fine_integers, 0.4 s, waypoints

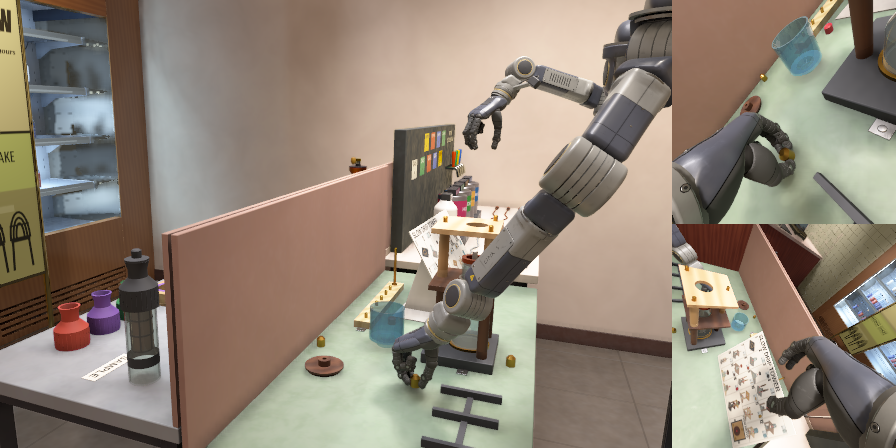R 418 -297 474, 0 0 -100, 76 65 0, 51, tips 16 13 125, 24 79 125, 7 80 125, -10 40 66, -22 39 59. L 463 268 23, 0 0 -100, -92 38 0, 14, tips 15 -33 124, 23 -62 125, 6 -62 125, -10 -40 63, -21 -39 57. Base. Camera 263 1254 559, 35 -91 -21, -93 -36 1
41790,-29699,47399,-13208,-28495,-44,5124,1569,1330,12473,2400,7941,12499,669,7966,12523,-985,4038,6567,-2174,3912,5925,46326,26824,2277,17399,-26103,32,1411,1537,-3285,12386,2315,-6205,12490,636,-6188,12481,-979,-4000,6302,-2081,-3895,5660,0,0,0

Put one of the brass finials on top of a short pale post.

41771,-29672,47412,-13208,-28499,-42,5127,1558,1330,12469,2405,7953,12499,672,7961,12524,-986,4039,6582,-2109,3896,5840,46101,26294,8286,17346,-26151,25,35,1563,-4302,12140,2335,-5810,12412,552,-5649,12327,-973,-3994,5897,-2053,-3902,5275,-2,2,-3
